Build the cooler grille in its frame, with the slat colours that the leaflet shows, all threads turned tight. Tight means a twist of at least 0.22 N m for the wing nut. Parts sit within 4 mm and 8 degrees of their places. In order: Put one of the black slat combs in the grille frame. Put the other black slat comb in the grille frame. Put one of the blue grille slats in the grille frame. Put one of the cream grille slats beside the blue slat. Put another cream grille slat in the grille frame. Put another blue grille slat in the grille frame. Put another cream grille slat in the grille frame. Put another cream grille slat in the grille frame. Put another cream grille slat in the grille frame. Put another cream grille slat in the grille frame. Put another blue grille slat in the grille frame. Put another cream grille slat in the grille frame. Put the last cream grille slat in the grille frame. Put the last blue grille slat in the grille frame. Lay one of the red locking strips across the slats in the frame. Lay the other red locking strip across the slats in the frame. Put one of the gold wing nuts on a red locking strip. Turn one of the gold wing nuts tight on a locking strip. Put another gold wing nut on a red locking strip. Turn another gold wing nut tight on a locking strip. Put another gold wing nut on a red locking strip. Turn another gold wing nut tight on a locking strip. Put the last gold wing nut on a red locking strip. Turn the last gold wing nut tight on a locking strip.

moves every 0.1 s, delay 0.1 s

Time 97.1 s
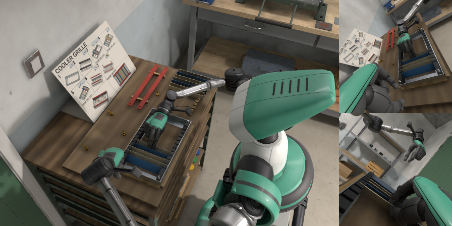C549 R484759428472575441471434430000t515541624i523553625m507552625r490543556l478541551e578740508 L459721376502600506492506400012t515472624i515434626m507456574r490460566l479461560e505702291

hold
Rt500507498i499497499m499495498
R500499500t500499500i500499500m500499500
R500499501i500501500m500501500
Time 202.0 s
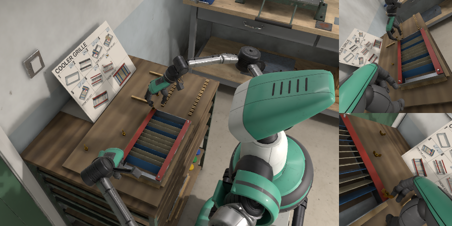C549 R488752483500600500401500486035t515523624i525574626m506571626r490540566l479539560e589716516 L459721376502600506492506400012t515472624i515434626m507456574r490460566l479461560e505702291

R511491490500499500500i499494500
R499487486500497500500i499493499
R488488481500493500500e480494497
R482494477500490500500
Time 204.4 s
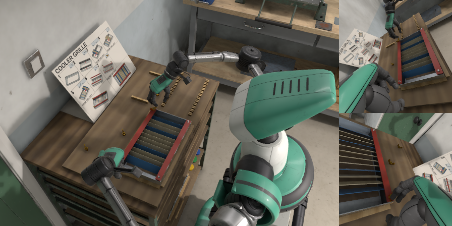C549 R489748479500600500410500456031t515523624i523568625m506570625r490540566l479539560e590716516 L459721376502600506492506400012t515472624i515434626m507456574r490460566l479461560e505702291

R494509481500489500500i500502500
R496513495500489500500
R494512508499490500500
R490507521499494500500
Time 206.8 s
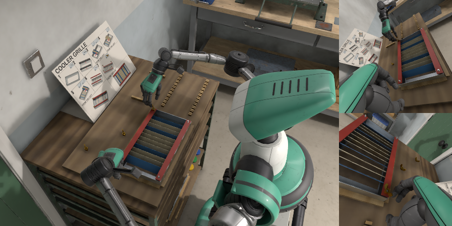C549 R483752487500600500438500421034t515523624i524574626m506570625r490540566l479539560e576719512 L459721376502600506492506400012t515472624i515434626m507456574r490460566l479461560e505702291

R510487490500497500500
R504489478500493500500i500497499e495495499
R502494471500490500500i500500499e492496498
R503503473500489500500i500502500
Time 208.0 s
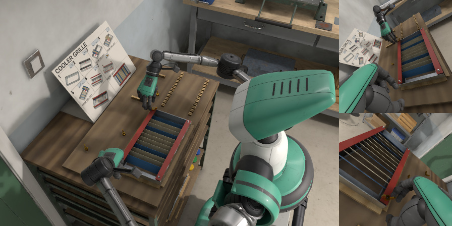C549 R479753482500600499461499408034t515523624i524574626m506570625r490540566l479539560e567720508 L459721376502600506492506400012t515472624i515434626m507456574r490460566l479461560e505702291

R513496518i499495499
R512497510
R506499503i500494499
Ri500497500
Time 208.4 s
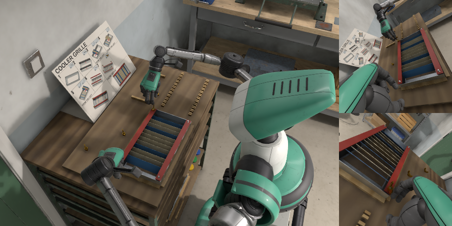C549 R483752488499600499460499408032t515523624i523570625m506570625r490540566l479539560e570719510 L459721376502600506492506400012t515472624i515434626m507456574r490460566l479461560e505702291

Ri500500501
Ri500502500
Ri500502500
R502496497
R504490491500498499500i500502500e501493501
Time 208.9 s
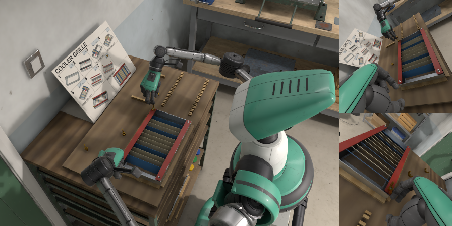C549 R483752488499600500460499408032t515523624i523569625m506570625r490540566l479539560e571719510 L459721376502600506492506400012t515472624i515434626m507456574r490460566l479461560e505702291

R507488483500496499500
R509491475500492500500i501503501
R510499475500490500500i501501500
R511507479500489500500i500499500
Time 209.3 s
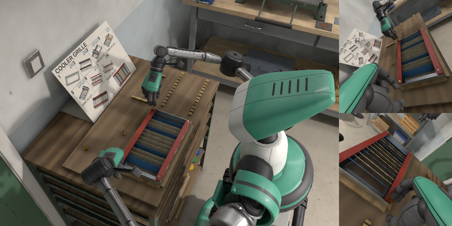C549 R485748482500600500466500406033t515523624i524571625m506570625r490540566l479539560e571718510 L459721376502600506492506400012t515472624i515434626m507456574r490460566l479461560e505702291

R506512487500489500500
R496513497500489500500
R484510505500492500500
R474503510
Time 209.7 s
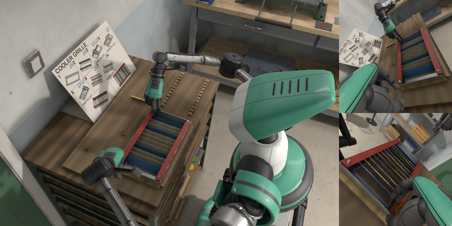C549 R487753477500600500483500401032t515523624i524570625m506571625r490540566l479539560e566720508 L459721376502600506492506400012t515472624i515434626m507456574r490460566l479461560e505702291

R472499514500499500500
R480499519
R494499521
R505497521
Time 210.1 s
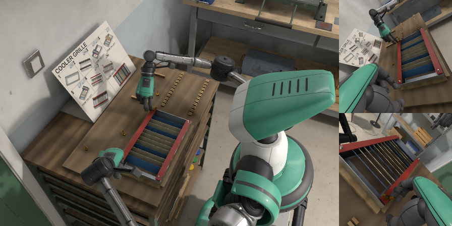C549 R477753483500600499485499401034t515523624i524574626m506570625r490540566l479539560e558719503 L459721376502600506492506400012t515472624i515434626m507456574r490460566l479461560e505702291

R511493514i499495499
R513488502500498500500e510493507
R514487489500495500500i500495499
R516491478500492500500i501498500
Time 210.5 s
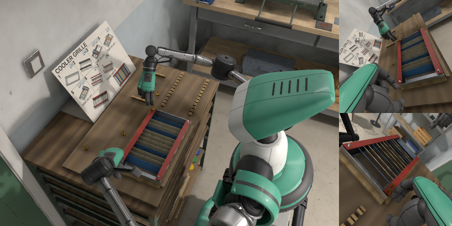C549 R480751487499600500485499401032t515523624i523570625m506570625r490540566l479539560e561717505 L459721376502600506492506400012t515472624i515434626m507456574r490460566l479461560e505702291

R517499477500490500500i501501500
R516506481500489499500
R508512489500489499500
R496513496499489500500
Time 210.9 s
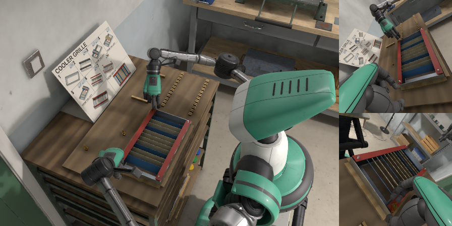C549 R487750479499600500499500400032t515523624i524569625m506570625r490540566l479539560e564718507 L459721376502600506492506400012t515472624i515434626m507456574r490460566l479461560e505702291

R483510500499491500500
R472504502
R470499506
R476498513
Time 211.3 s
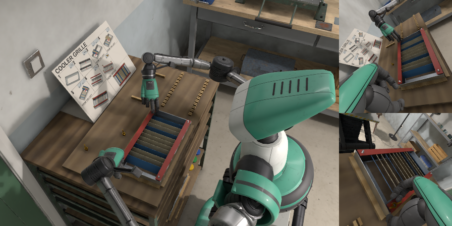C549 R480753478500600499510499401033t515523624i524570625m506571625r490540566l479539560e553718498 L459721376502600506492506400012t515472624i515434626m507456574r490460566l479461560e505702291

R488498519i499500500
R500497522i499497500
R508494516i499495500
R512489505501498500500i499493500
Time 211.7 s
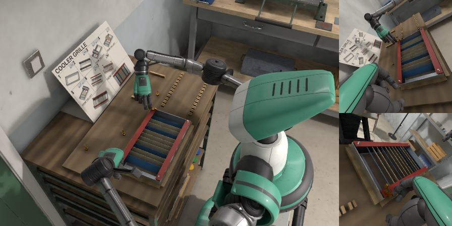C549 R476753485500600499510499401035t515523624i524575626m506570625r490540566l479539560e550716496 L459721376502600506492506400012t515472624i515434626m507456574r490460566l479461560e505702291

R516487492501495500500i499494499e513496511
R521490484500492500500e516499513
R523498482500490500500i501500500e515503512
R521507486499489500500i501502500
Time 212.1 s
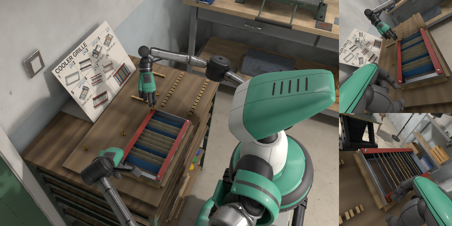C549 R482749483499600500516500401031t515523624i523568625m506570625r490540566l479539560e554715500 L459721376502600506492506400012t515472624i515434626m507456574r490460566l479461560e505702291

R511512491499489499500
R498514495499489499500i500502500
R488510496500491500500t500505500i500495500m500495500
R485503497t500510500i500491500m500490500
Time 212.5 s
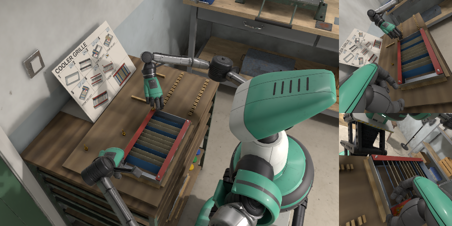C549 R486753478500600499533499406032t515523624i524570625m506570625r490540566l479539560e554718499 L459721376502600506492506400012t515472624i515434626m507456574r490460566l479461560e505702291

R487498497t501510498i500497499m500496499r500500499l500500499
R490498497t503524492i499491497m499488495r500500497l500500498
R496499497t505534484i498485494m499482491l501500497
R505499497t504531484i498484494m499481491r500500497
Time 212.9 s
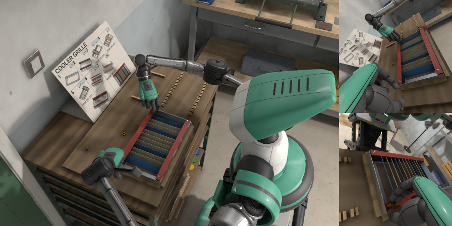C549 R481753477500600499535499406011t516538622i523562624m507565625r490540565l479539559e550717495 L459721376502600506492506400012t515472624i515434626m507456574r490460566l479461560e505702291

R509500497i498486495m499482492r500500497l501500497
R507499500t503516491i497485495r500500497
Rt502513493i497486495m499489495r500500497l500500498
Rt498481508i500504502m500507504r500500502l500500502
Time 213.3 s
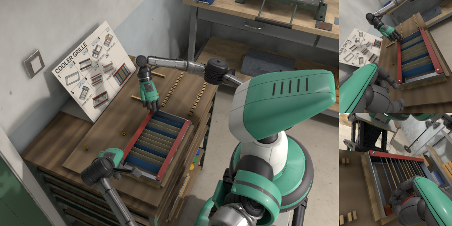C549 R483753475499600499535500406000t517552617i523557623m507554621r490540560l479539555e552718497 L458721376502600506492506400012t515472624i515434626m507456574r490460566l479461560e505702291

Rm500509505r500500503
R502500502500506500500m500507503r500499503
R500501502500515499500t500483505r500500502l500500502
R500502503500527499500t501483504m500499499r500500502e522503518
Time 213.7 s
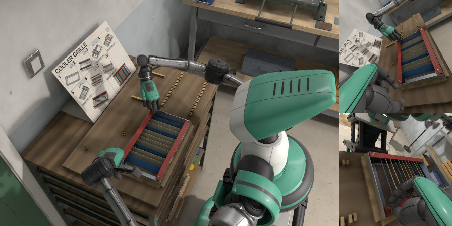C549 R484753475499600499530500405001t514545621i523560625m507561626r490539563l479539557e554718499 L459721376502600506492506400012t515472624i515434626m507456574r490460566l479461560e505702291

R500502503500539500500t501481505l500500502
R501502503501547500500t501481505r500501502
R502502503500550500500t502480505
R502503503500551500500t503479504e544498521
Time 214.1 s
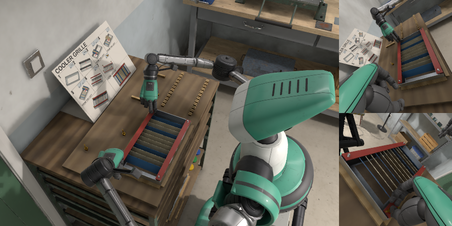C549 R483752475500600500477500403005t513540622i523560625m507560625r490540566l479539559e568720508 L459721375502600506492506400012t515472624i515434626m507456574r490460566l479461560e505702291

R502503503500551500500t505479504
R503503503500547500500t506477504m499499500
R504503503499541500500t507477504m499498500
R504503502499537500500t509476504
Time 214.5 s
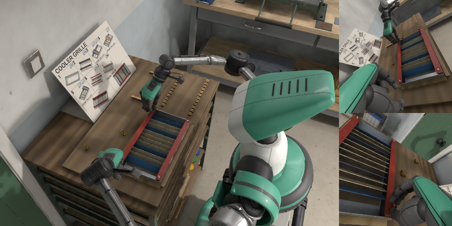C549 R482752475499600501421500438008t511538623i523560625m507563626r490540566l479539559e580718514 L458721376502600506492506400012t515472624i515434626m507456574r490460566l479461560e505702291

R505503501500536499500t509476504m499496499
R505503499500536499500t510475504e506492502
R506503498500535499500t511474504
R506503497499535500500t511474504m501500500
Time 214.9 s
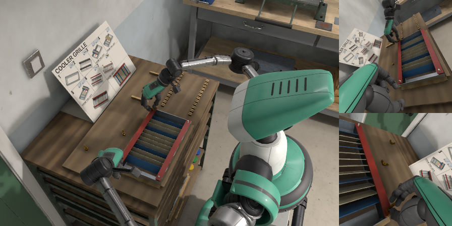C549 R481752476500600501403500477008t512537623i523560625m506560625r490540566l479539559e582716514 L458722376502600506492506400012t515472624i515434626m507456574r490460566l479461560e505702291

R505503496499535500500t512473504m501501500
R505504495500535499500t512472504
R505504494500535499500t513472503
R505504493500535499500i500499500e478496492
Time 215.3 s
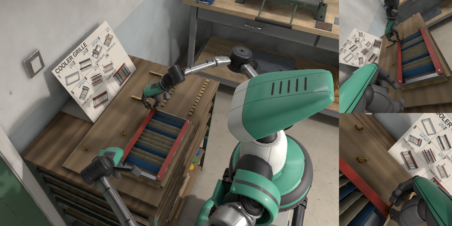C549 R481752477500600500405500532010t512536624i523561625m506560625r490540566l479539559e577714513 L459721377502600506492506400012t515472624i515434626m507456574r490460566l479461560e505702291

R504504492500535500500t514472503
R503504491500535499500t514472503
R502504490500534499500t515472502
R501504490500529500500
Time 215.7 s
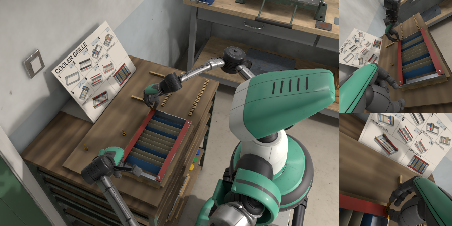C549 R482752478501600500427500569011t513535624i524561625m506560625r490540566l479539559e569713510 L459721377502600506492506400012t515472624i515434626m507456574r490460566l479461560e505702291

R500504489500521500500t516472502
R499504488500514500500t517473502
R498504488500512500500t518473502e486496491
R497504488500511500500e486492491
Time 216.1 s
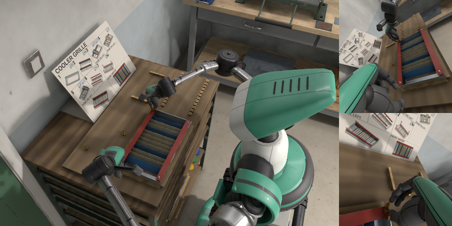C549 R483752479501600500455500589011t512534624i523560625m506560625r490540566l479539559e562713505 L459721377501600506492506400012t515472624i515434626m507456574r490460566l479461560e505702291

R497504488500511500500t519472502e487492491
R496504488500511500500e487493491
R495504488500512500500e488492491
R498500497500498500500e501502501
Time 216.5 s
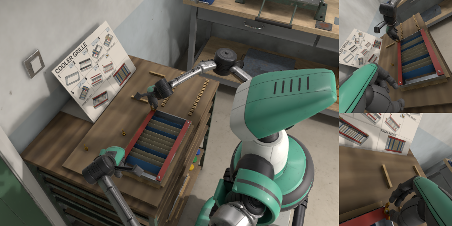C549 R483752479501600500470500595011t511534624i523560625m506560625r490540566l479539559e558709503 L459721377501600506492506400012t515472624i515434626m507456574r490460566l479461560e505702291

Rt521472502
R497500495
Rt517479501
Rt517480501
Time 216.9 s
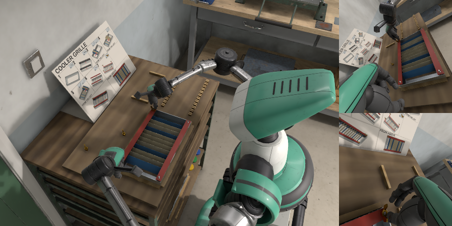C549 R483752480502600500466500594017t514528625i523560625m506560625r490540566l479539559e560710504 L459721376501600506492506400012t515472624i515434626m507456574r490460566l479461560e505702291

Rt516481501
R497499492t516482501
R498497493t515483501e498493498
R499492495500498500500t515484501e502487500
R499487496500495501500t514482501i500504500m500504500e505487502
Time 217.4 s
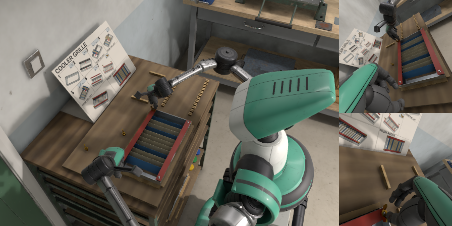C549 R484752480502600501466500594017t516528625i523560625m506560625r490540566l479539559e561709505 L459721376502600506492506400012t515472624i515434626m507456574r490460566l479461560e505702291

R499486496499484501500t512481500i500505500m500505500e513492507
R499490496499472501500t511485500e522497512
R499495498499460500500t496505499m500502500e531502516
R500499499499453500500t489516499e536506517
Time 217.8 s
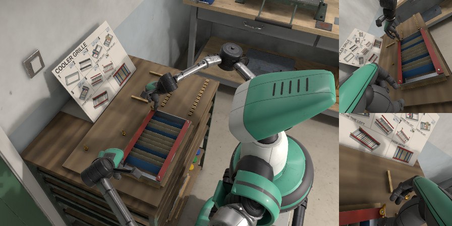C549 R483748479501600501440500580039t527510626i523565625m506565625r490540566l479539559e566706507 L459721375502600506492506400012t515472624i515434626m507456574r490460566l479461560e505702291

R500500498499450500500t490516499
R499500497499449501500
R499500496499449501500t498504499e525508508
R499500497499449501500e518504505
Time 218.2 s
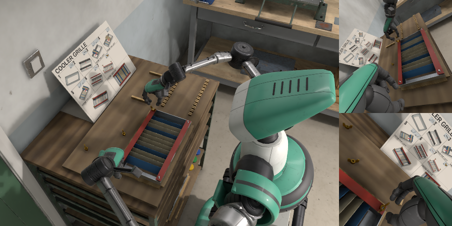C549 R483748478501600501402501522023t516527625i523565625m506565625r490540566l479539559e579709513 L459721376502600506492506400012t515472624i515434626m507456574r490460566l479461560e505702291

R499500497499449501500
R498500497499450501500
R498500497499450500500
R498500497499449500500
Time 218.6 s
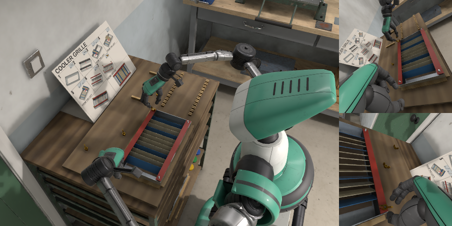C549 R482748477500600501412500453022t515528624i523565625m506565625r490540566l479539559e582711514 L459721376502600506492506400012t515472624i515434626m507456574r490460566l479461560e505702291

R498500496499449500500
R498501496500449500500
R498501496500449500500e455501478
R498500496500449500500e456495474
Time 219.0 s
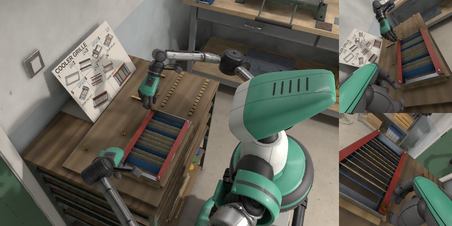C549 R481748475500600500473499404022t515528624i523565625m506565625r490540566l479539559e565715507 L459721376502600506492506400012t515472624i515434626m507456574r490460566l479461560e505702291

R498499496500450500500
R499500497500454500500
R499500497501465500500
R500500499501477500500
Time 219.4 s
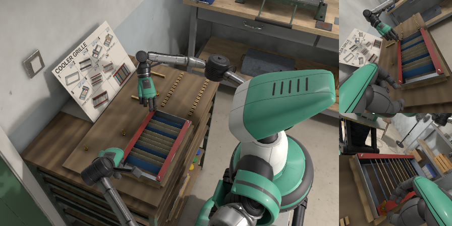C549 R480748474499600498535498406022t515528624i523565625m506565625r490540566l479539559e549713495 L459721376502600506492506400012t515472624i515434626m507456574r490460566l479461560e505702291

R501500500501489500500
hold
hold
hold
hold
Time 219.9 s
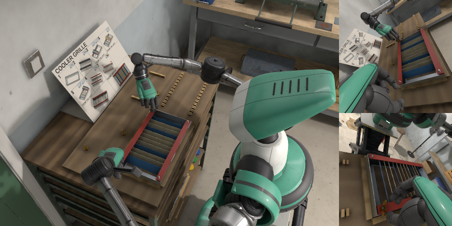C549 R480748474500600499544499410022t515528624i523565625m506565625r490540566l479539559e547713493 L459721376502600506492506400012t515472624i515434626m507456574r490460566l479461560e505702291

hold
hold
R500500501
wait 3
R501500500500505500500
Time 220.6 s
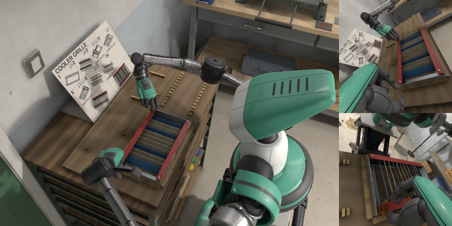C549 R480748474500600499543499410022t515528624i523565625m506565625r490540566l479539559e547712493 L459721376502600506492506400012t515472624i515434626m507456574r490460566l479461560e505702291

R501500500500512500500
R502500501500523500500
R503499501500532500500e530502526
R504499501500538500500
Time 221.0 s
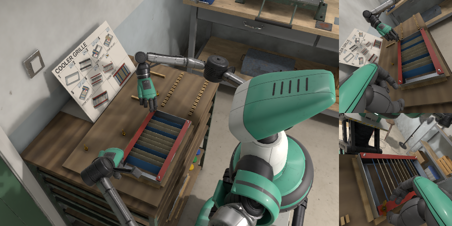C549 R481748474500600500522500402022t515528624i523565625m506565625r490540566l479539559e551714497 L459721376502600506492506400012t515472624i515434626m507456574r490460566l479461560e505702291

R504499501500540500500
R503500500500541501500
R503500500500541501500
R503500500500541500500e535496516
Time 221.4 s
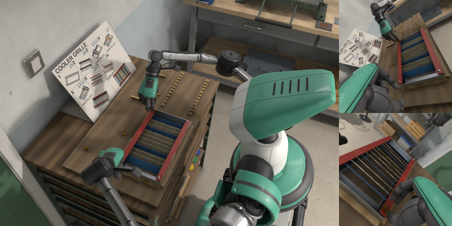C549 R482748474500600500466500406022t515528624i523565625m506565625r490540566l479539559e566715508 L459721376502600506492506400012t515472624i515434626m507456574r490460566l479461560e505702291

R503500500499539500500t500502500i500498500m500497500
R502502500499531501500t500504500i500495500m500495500
R502506500499523501500t500504500
R501509500500513500500t500504499i500498499m500498499
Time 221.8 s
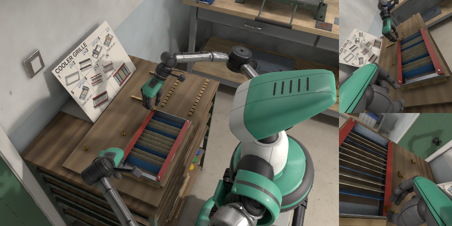C549 R483749475499600500423499436014t515531624i523561625m506561625r490540566l479539559e580714513 L459721376502600506492506400012t515472624i515434626m507456574r490460566l479461560e505702291

R501511500t501515495i499493497m499493497r500500498l500501498
R500509500t500502500i500499500m500499500r499500500l500501500
R500506500t501508498i499496500m500496499r500500498l500500499
Rt502515494i499493498m500493497r500500497l500500498
